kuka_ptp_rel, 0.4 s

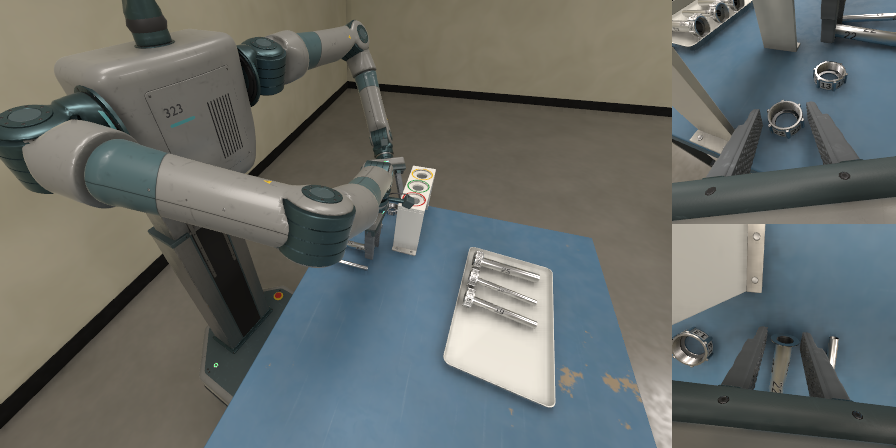R joints 80 -15 -112 88 -99 71 -83, 414 217 22, 0 0 -100, 15 -99 0, 44. L joints 73 92 -134 109 23 26 -155, 377 436 26, 53 -65 -54, -78 -63 0, 58. Torso joints 815. Base. Camera 681 -342 690, -42 60 -68, 84 54 -4

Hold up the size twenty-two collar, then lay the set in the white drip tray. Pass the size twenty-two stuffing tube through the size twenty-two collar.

R: PTP_REL {A1 -0.21, A2 -0.11, A3 -0.07, A4 -0.47, A5 0.11, A6 -0.01, A7 0.14}
L: PTP_REL {A1 -0.40, A2 -0.35, A3 0.03, A4 -0.30, A5 0.85, A6 0.22, A7 -0.81}
